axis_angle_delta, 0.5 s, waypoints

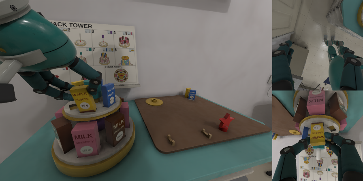R 423 -63 198, 54 -39 -75, 52 85 -8, 28, tips 0 -24 145, 12 24 146, -12 19 146. L 312 325 322, 0 0 -100, 0 -100 0, 126, tips 0 75 145, 12 -74 147, -12 -74 147. Base. Head -35 18. Camera 184 -53 265, 78 -54 -31, -57 -82 0

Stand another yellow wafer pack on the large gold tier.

right position: 0.5 -0.4 -0.3; rotation: 0.79 0.61 -0.01 8.9; gripper: 1.3; thumb: 0.0 0.7 -0.2; index: 0.0 -1.0 -0.3; middle: 0.0 -0.2 0.0
left position: 0.0 0.0 0.0
base: 0.0 0.0 0.0
head: 0.1 0.0
